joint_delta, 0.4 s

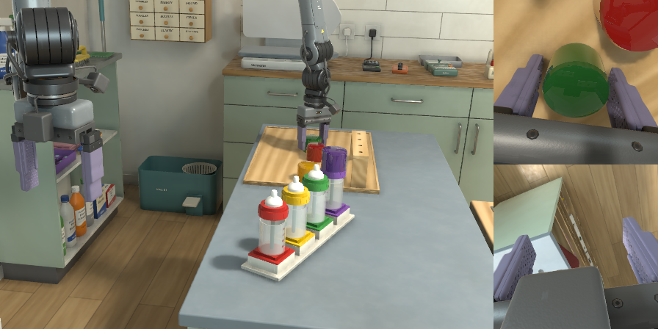R joints 1 1 30 114 0 -116 40, 369 -436 282, 0 0 -100, -94 -35 0, 94. L joints 34 75 -119 73 -5 4 -109, 126 618 30, 0 0 -100, -43 -90 0, 65. Torso joints 718. Base. Camera 1056 -884 605, -58 74 -35, 78 63 2

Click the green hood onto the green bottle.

L500500500500500500500480 B500500500
